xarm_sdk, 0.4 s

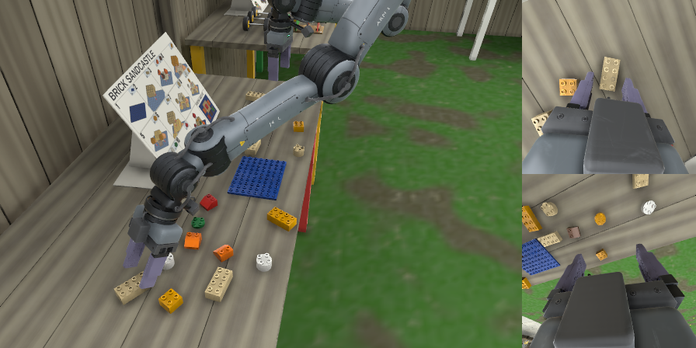R 390 38 169, 0 0 -100, 0 -100 0, 94. L 415 759 45, 23 47 -85, 90 -43 0, 54. Base. Camera 19 1117 660, 29 -73 -62, -93 -37 0
right.set_servo_cartesian([390.2, 37.5, 169.3, 180.0, 0.0, 0.0])
right.set_gripper_position(850)
left.set_servo_cartesian([414.6, 759.4, 44.8, 179.7, -31.2, 64.4])
left.set_gripper_position(488)
base.move(0.0, 0.0, 0.0)

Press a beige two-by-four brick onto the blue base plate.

right.set_servo_cartesian([390.3, 37.7, 169.2, 180.0, 0.0, 0.0])
left.set_servo_cartesian([417.4, 764.7, 21.2, 179.7, -31.2, 64.4])
base.move(-0.1, 0.0, 0.0)
